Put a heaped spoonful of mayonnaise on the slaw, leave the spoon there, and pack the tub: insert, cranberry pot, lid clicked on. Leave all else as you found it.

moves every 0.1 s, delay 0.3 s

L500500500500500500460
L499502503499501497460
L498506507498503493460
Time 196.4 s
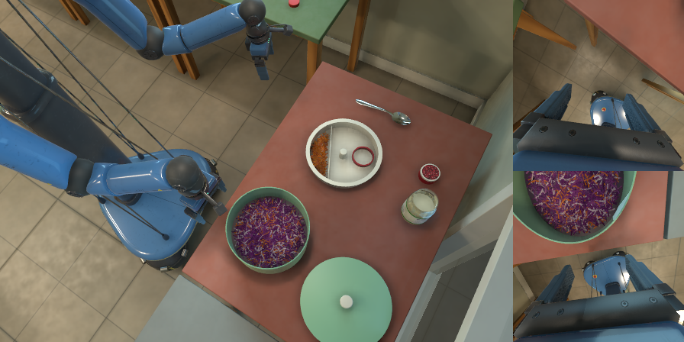C566 R444761334507600500448504415094e364728344 L482771456510599496485498401094e398729451

L496510510498504489460
L495511512497505487468
L495511513496506486500
L496512513496506485500
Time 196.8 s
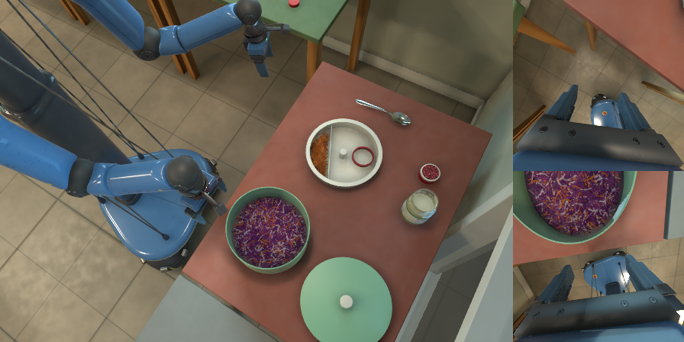C566 R444761334507600501448504415094e364728344 L481773458517598494482498402065e395730451

L496512512497505486500
L495511512497505486500
L495510511497504487500
L496508509498503489500
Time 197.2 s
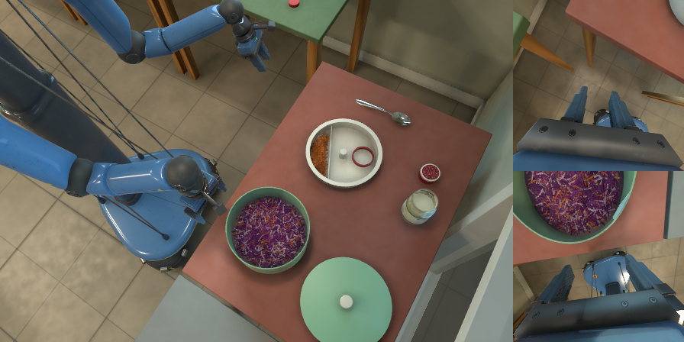C566 R444761334507600500448504415094e364728344 L479778464537592487473498404041e382733451

L498505506499502493500
L499502503
hold
hold
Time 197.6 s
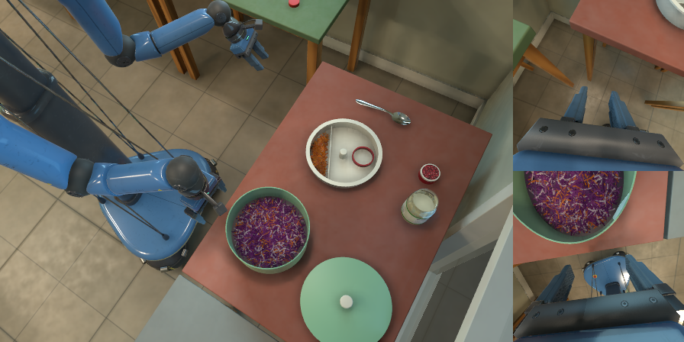C566 R444761334507600500448504415094e364728344 L477782468552583482467500406041e373733449

hold
B502501499
B506502498
B511503497
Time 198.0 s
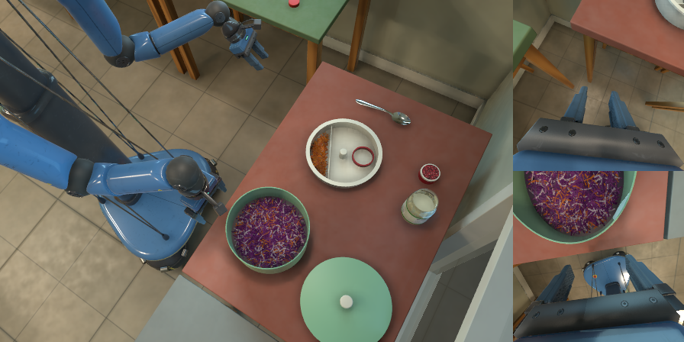C566 R444761334507600500448504415094e364728344 L477782469553583481467500406041e372733449

B515503496
B518504494
B522505493
B525506492
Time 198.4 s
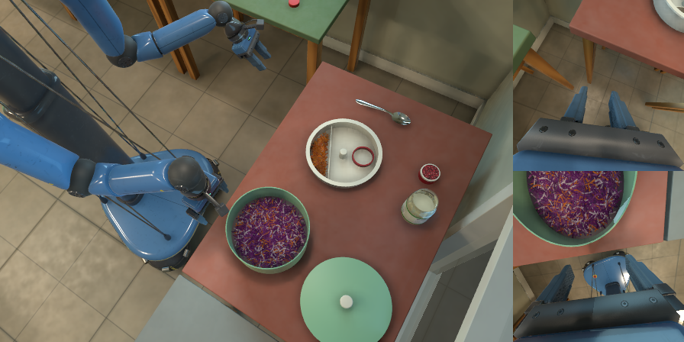C566 R446761333508600500447504415094e366728343 L480782467553583481466500406041e375733448

B528507491
B530508490
B533508490
B535509489
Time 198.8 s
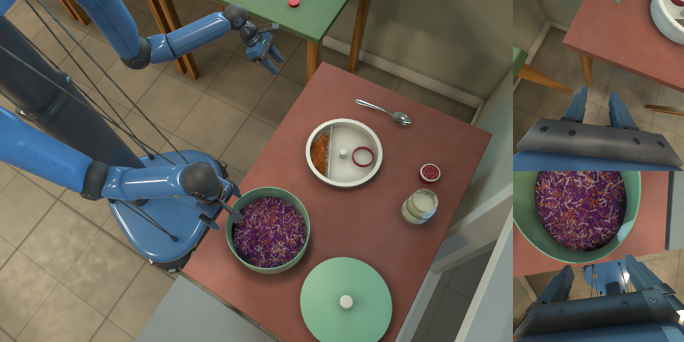C566 R455761329507600500445504417094e375728341 L492782462552583480464500407041e385733446

B537509489
B537509488
B538509488
B539509488
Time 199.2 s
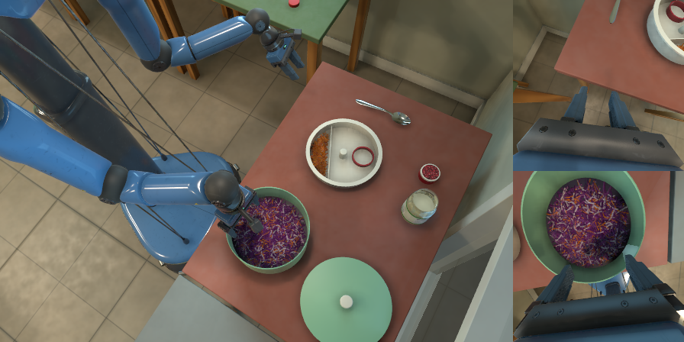C566 R468761323507600500442504418094e387728338 L510782455551583478461500408041e401733443

B538509488
B537509488
B537509488
B536509489
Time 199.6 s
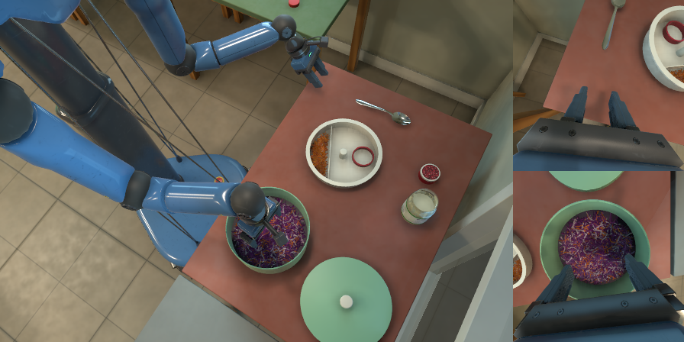C566 R482761316507600500439504421094e402728334 L529782446551583476458500409041e420733438

B534509490
B531508490
B528507491
B525506492
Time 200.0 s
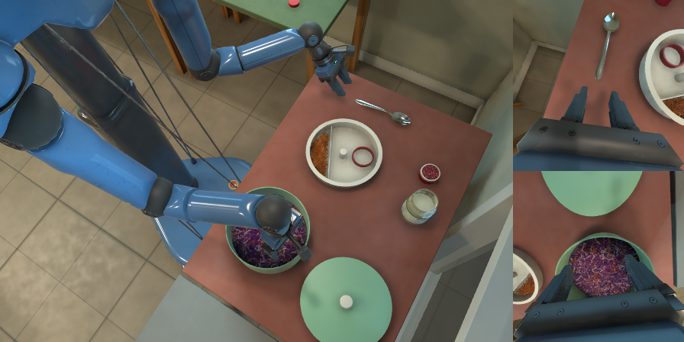C566 R496761309507600500437504423094e416728329 L547782437550583475454500411041e438733432

B522505493
B519504494
B515504495
B511503496
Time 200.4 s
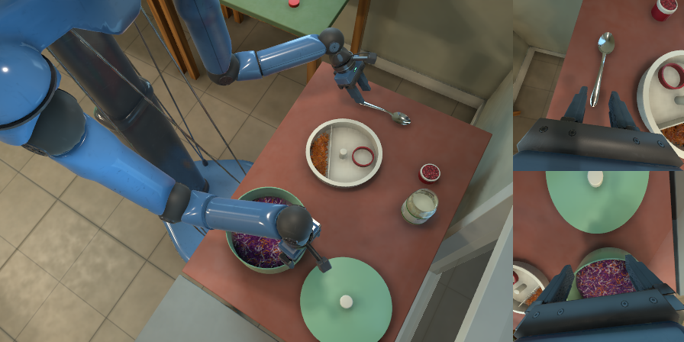C566 R506761303507600499435504425094e427728325 L560783430549583473452500412041e452733428

B507502498
hold
hold
hold
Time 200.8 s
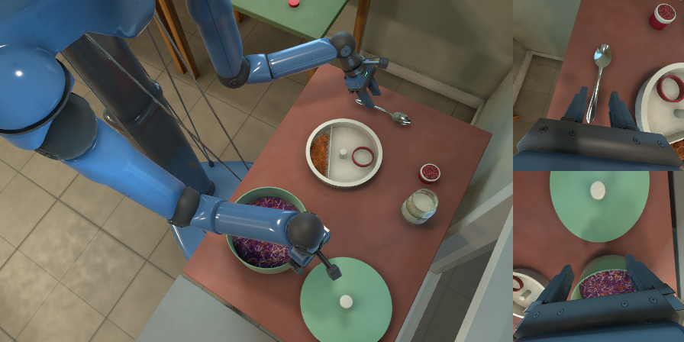C566 R510761299507600499433504426094e433728323 L567783426548583473451500413041e459733425

hold
hold
hold
L503511500500502500500
